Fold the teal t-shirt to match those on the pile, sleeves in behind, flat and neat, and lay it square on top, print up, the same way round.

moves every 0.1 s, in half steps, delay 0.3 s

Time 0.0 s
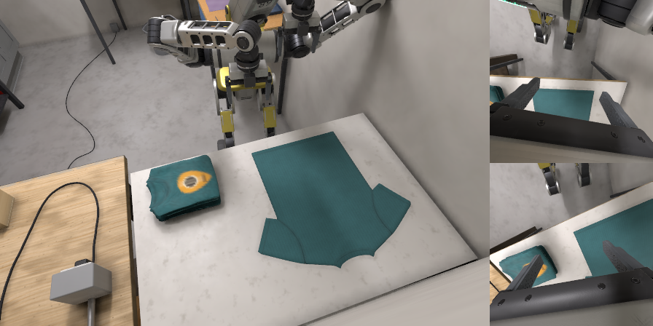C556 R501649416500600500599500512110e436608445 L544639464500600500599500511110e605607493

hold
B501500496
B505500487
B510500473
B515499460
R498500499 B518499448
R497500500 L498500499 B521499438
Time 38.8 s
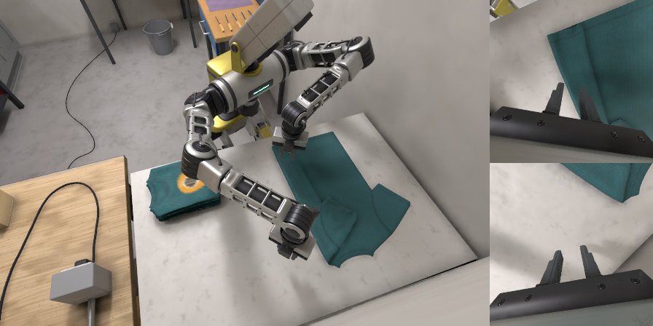C556 R524696303498600494588499452028e467636348 L534696389500600501595501469028e586624436

hold
R500500500 L500500500
hold
hold
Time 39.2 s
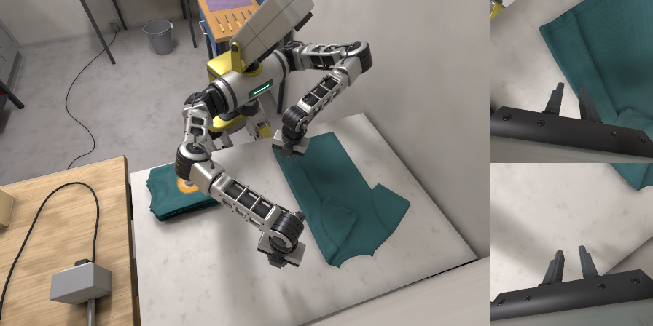C556 R519696299497600494592500461028e464637348 L534696386500600500592500460028e585626435

R500500500 B500500502
B500500505
B500500509
B501500512
B501500515
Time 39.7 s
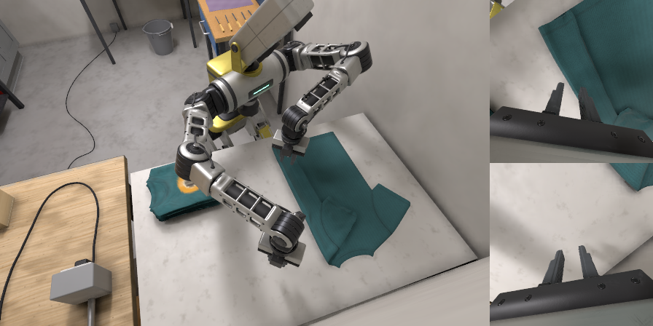C556 R520696299497600494592500462028e465637347 L534696386500600500592500461028e585626435

B501500516
B501500516
B501500514
B500500512
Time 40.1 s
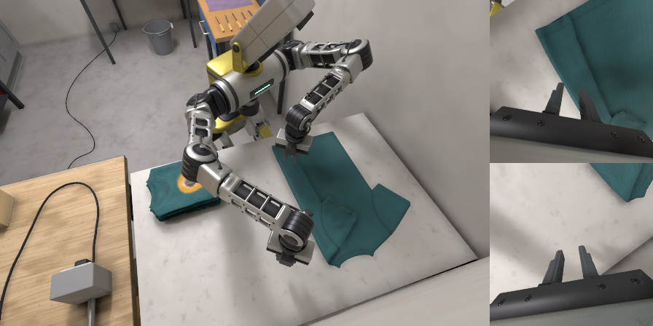C556 R527696300497600493594500466028e470637346 L538696388500600500594500465028e587626439

B500500510
B500500507
hold
hold
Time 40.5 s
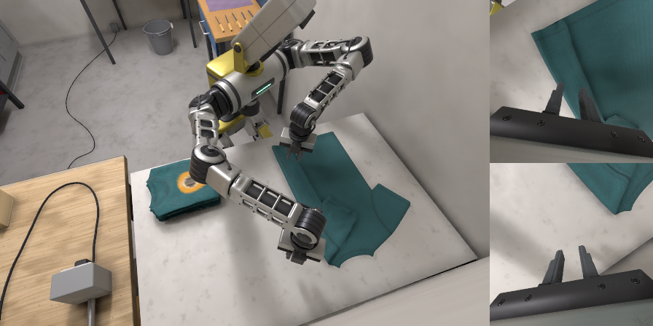C556 R533696301497600493595500469028e475637345 L541696389500600500595500468028e588626442

hold
hold
hold
hold
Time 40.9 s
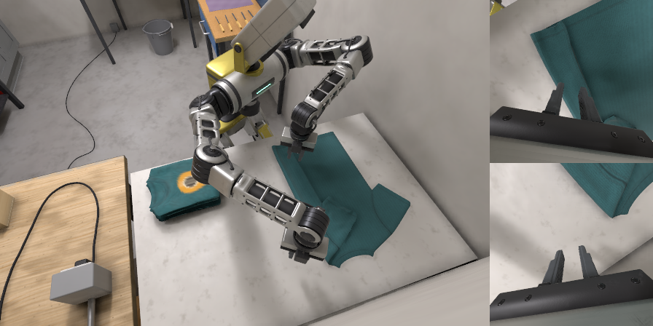C556 R534696302497600493595500470028e475637345 L541696390500600500595500469028e588626443

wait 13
R500498500e502504501 L500498500e499504502
Re500510503 Le499508504
Re502514504 Le498514506
Re502516504 Le498516506
Re503520505 Le498520506
Re505524507 Le496522507
Re505526507 Le495526509
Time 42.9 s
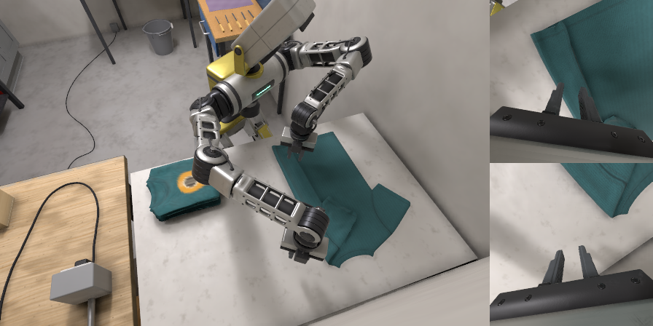C556 R534696302497600493595500469028e476640346 L541696390500600500595500469028e587629444

Re508526507 Le495526509
Re508526507 Le493526508
Re509526508 Le495524506
Re508524507 Le495524506
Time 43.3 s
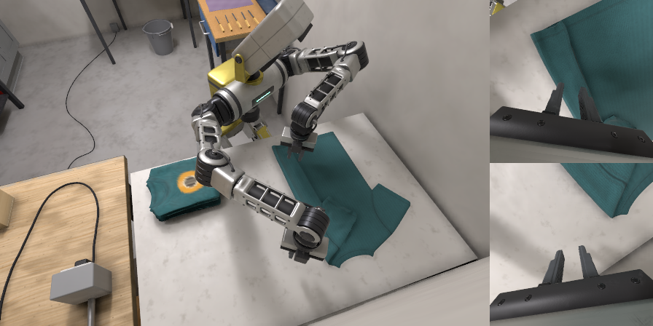C556 R534696302498600493595500469028e477645347 L541696390500600500595500469028e587634445

R500500500e508522507 Le495522506
Re508518507 Le495518503
R500502500e506514505 L500502500e496512502
Re503508503 Le499508502
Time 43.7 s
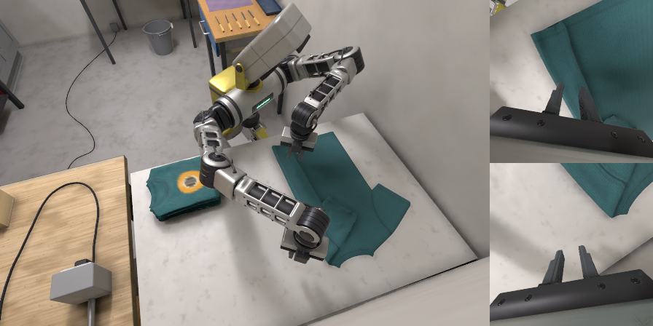C556 R534695302498600493595500469028e478650348 L541696390500600500595500469028e585639447

hold
hold
hold
B500500503
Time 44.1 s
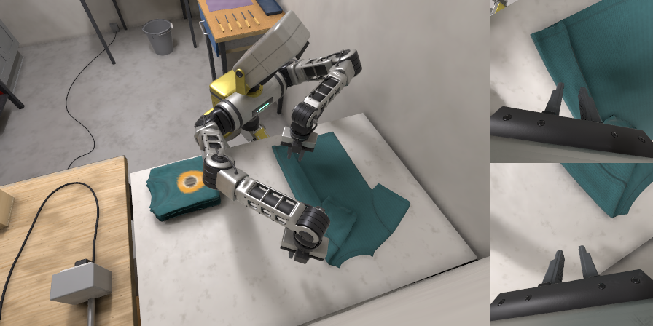C556 R534696302497600493595500470028e479652349 L541696390500600500595500469028e585641447

B501500512
B502500525
R504500501 B502500539
L502500501 B503500551
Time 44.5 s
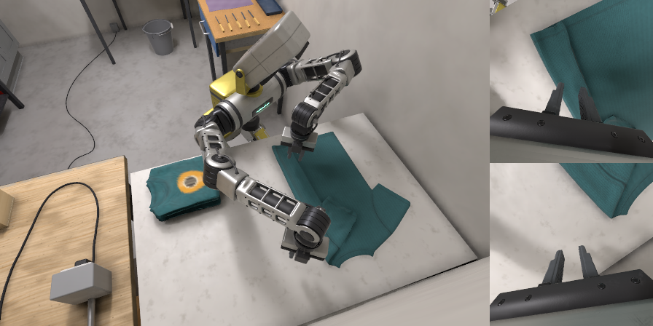C556 R536696302498600493596500471028e481652349 L542696390500600500595500470028e585641448

B503500561
B504500568
R502500501 B504501573
B504501576
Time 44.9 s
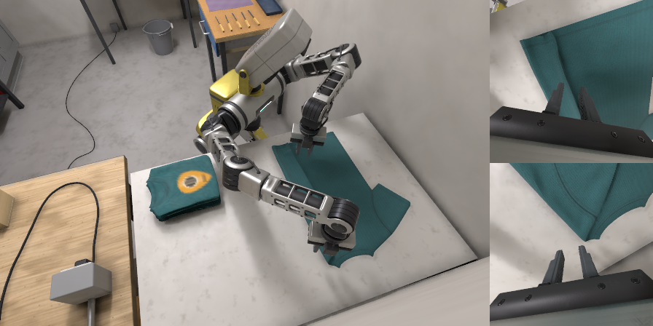C556 R560696309498600493599500485028e499652347 L553696397500600500599500484028e587641461

B504500576
B504500573
L500500500 B504500568
B504500560
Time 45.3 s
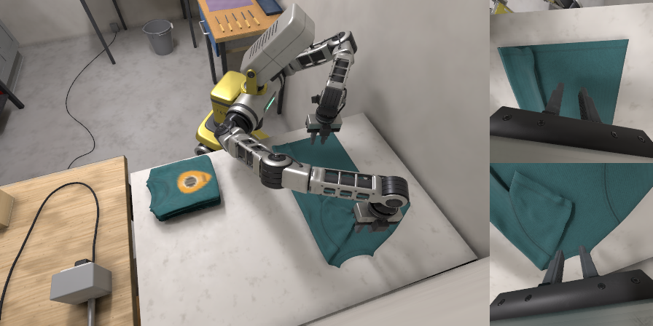C556 R594696326500600493600501507028e526652350 L568696411500600500600500506028e587641480

B503500551
R498500499 B502500539
R498500499 B501500527
L498500499 B501500513
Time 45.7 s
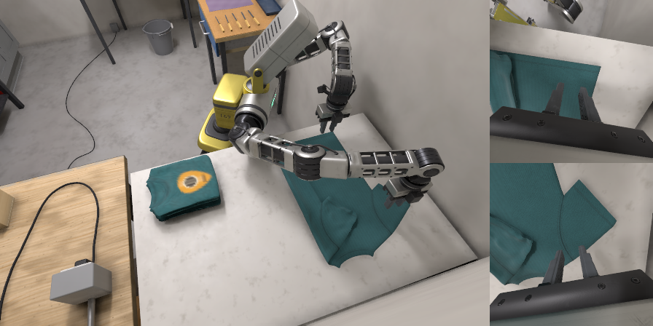C556 R619696346501600493597501525028e547652356 L577696424500600500597500524028e583641496

R498500496 L500500497
hold
R498500499
hold
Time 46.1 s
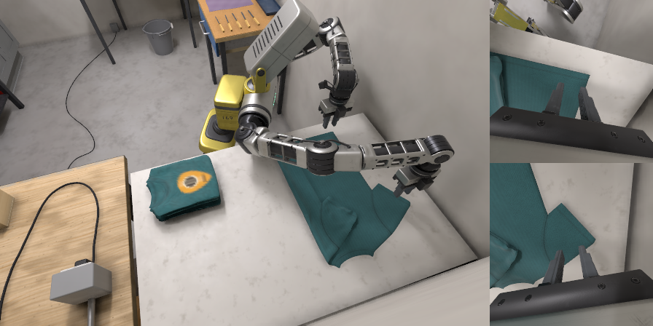C556 R624696351502600493595501530028e552652359 L579696427500600500596500529028e582641500

hold
R511516499 L506516502
R524532500503500500500 L513532506
R528540501504500501500 L516538509
R526536501504502501500 L515534507
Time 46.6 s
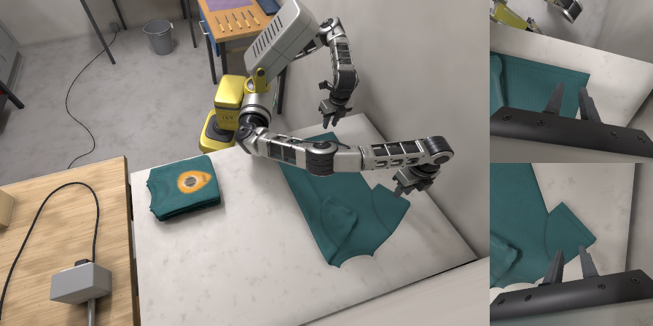C556 R624696351502600493595500530028e553653359 L579696427500600500596500529028e582641500

R521532500 L510532506
R518530500 L510528506
R516524500500500500500 L507524504
R511520499 L505522504
